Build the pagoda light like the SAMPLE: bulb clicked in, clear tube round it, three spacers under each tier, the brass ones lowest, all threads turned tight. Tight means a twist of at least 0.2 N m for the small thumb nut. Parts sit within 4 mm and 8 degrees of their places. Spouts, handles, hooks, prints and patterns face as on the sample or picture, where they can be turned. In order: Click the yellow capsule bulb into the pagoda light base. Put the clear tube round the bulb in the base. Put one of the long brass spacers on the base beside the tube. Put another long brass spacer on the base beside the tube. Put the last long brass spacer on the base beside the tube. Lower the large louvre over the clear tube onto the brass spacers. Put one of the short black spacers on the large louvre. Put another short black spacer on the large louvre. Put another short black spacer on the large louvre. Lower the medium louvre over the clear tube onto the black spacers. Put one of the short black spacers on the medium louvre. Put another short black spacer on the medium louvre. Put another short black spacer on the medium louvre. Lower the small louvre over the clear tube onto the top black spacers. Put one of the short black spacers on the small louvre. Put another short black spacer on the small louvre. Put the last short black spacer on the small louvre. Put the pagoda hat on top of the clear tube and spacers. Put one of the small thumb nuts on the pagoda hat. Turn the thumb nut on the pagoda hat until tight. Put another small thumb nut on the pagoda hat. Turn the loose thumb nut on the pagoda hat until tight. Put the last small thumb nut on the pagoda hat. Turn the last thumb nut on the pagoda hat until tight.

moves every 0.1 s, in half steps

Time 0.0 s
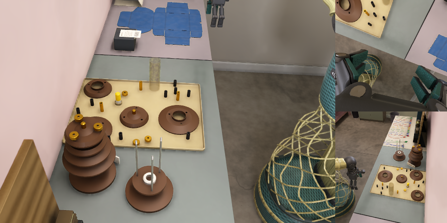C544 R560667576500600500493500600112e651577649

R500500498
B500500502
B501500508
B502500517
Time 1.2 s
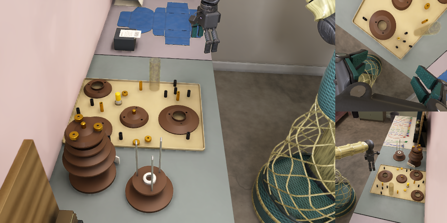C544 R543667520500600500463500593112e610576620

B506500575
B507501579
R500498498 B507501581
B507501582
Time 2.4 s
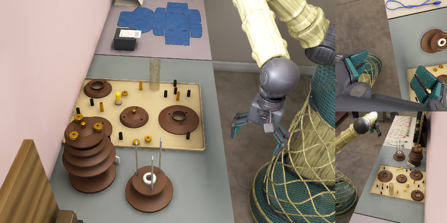C544 R572667393500600500411500546112e557576512

B505500556
B505500550
R500500502 B504500542
B503500535
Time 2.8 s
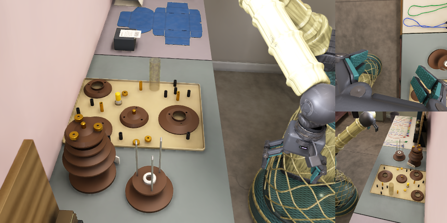C544 R588667372500600500406500533112e557576485

B502500527
R502498502 B502500519
R500498502 B501500510
R497498504 B500500501
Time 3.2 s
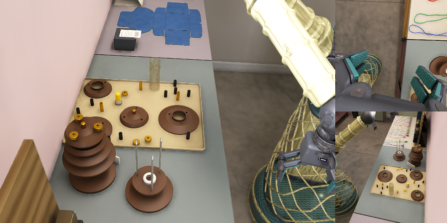C544 R594667365500600500404500529112e557576475

B501500491
B503500479
B505500467
B506500456
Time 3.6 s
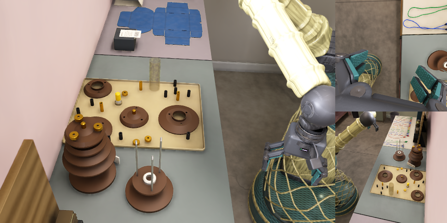C544 R584667373500600500407500536112e556576483

R499500504 B507500447
B508500439
R500498502 B509500433
B510499426
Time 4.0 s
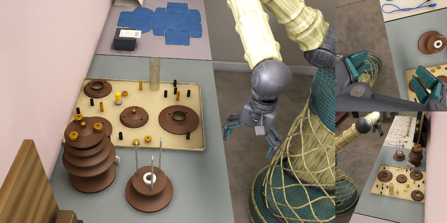C544 R561666398500600500415500553112e554577509

B511499423
R500500502 B511499423
B510499423
B510499425
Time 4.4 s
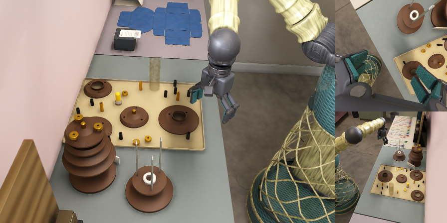C544 R542667429500600500428500569112e560577543

B510499429
R502498498 B509499434
B508499441
B507500451
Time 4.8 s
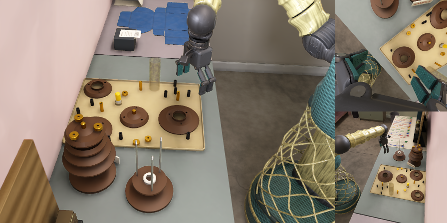C544 R530667462500600500443500582112e570577570

R503500496 B505500460
R501500494 B504500470
B503500481
hold
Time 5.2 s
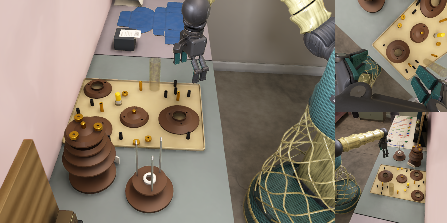C544 R527667478500600500451500587112e577577581

R501500496
hold
hold
hold
hold
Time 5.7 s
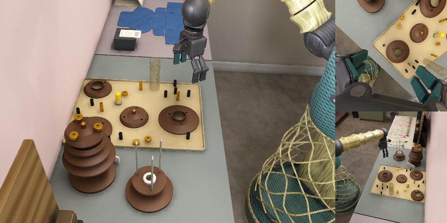C544 R527667477500600500451500587112e577576581

R498502500
R489510502504496501500
R476522508508492500500e490496476
R463536511511488498500e484494464
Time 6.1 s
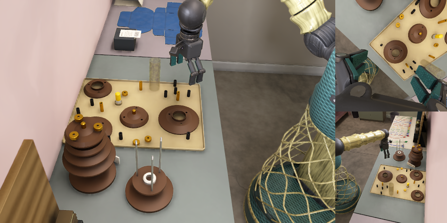C544 R523670479500600504448497585112e576576579

R454546516514484499500e480496456
R445554524518482499500e475496447
R437562531523478498500e471498436
R430566536525474499500e467500427
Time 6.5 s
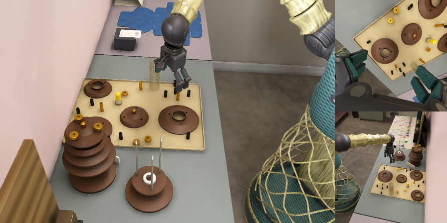C544 R510683484500598518435486575112e570576567

R427570541527470497500e467504418
R424572549529468495500e464508410
R421572552534466492500e464516402
R419568554536464491500e462522397
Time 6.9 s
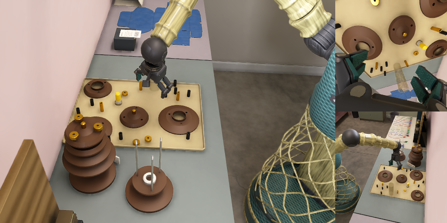C544 R493698495499592540418476552112e562578548

R421562554536462491500e465526396
R423554555537460489500e469530396
R428546549537460487500e471538397
R429536542537462485500e476542402
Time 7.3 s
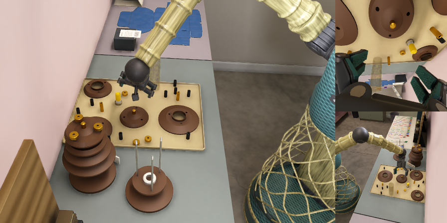C544 R476710507493578562405476520112e555586527

R432528536536464484500e477544404
R438522529534466484500e483544409
R445516520534468484500e487544416
R451512511531472486500e489544427
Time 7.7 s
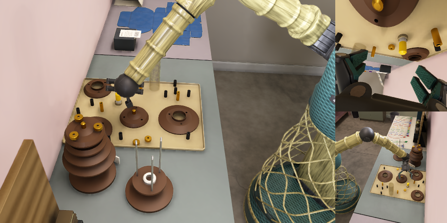C544 R463715513486562577401488492112e551596508

R458506506527476487500e493536438
R467504502520480490500e496530448
R476502499516484491500e497524461
R482498499513488494500e499518471
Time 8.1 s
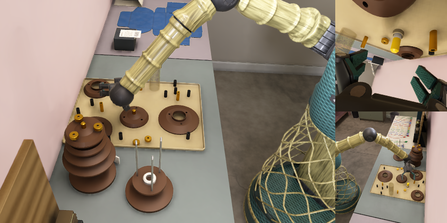C544 R456715513480551583403499478112e550603497

R490500498507494497500e499512484
hold
hold
hold
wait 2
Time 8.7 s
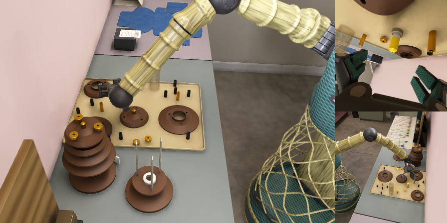C544 R455716513479550584403500476112e550604495

R502498500
hold
hold
hold
R501502504502500500460
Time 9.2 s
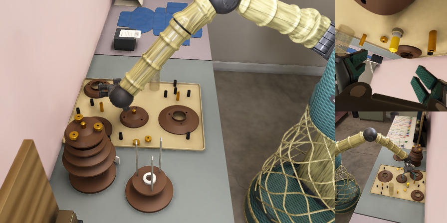C544 R455715513479550584403500476112e550604495

R502506509502498500460
R504518513500498500460
R505528515500500500460
R504536511500500500464
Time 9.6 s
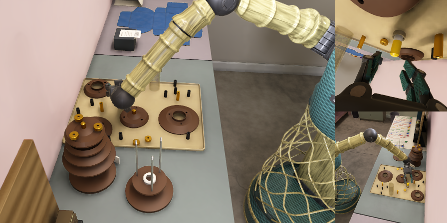C544 R456720516478550584403500475057e549606495

R502536502
R502524500
R502512498
R502506498
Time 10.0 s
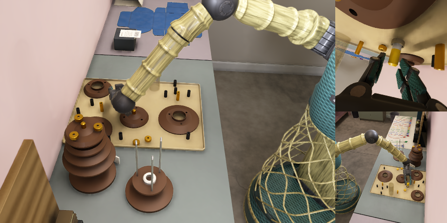C544 R456725516478550584403500475040e548609494

hold
R500500500
R500498500500500500490
hold
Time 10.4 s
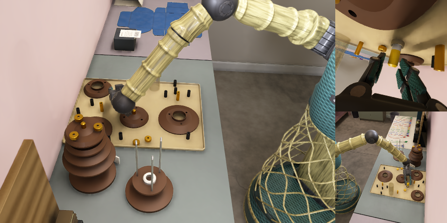C544 R456725516478550584403500475035e548610494

hold
hold
R500500500500500500485
hold
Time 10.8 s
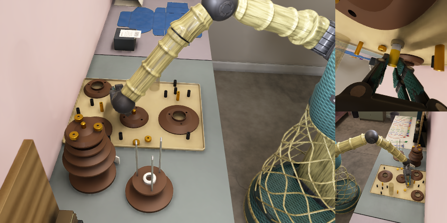C544 R456725516478550584403500475021e548610494

hold
hold
R502500498500500500492
hold
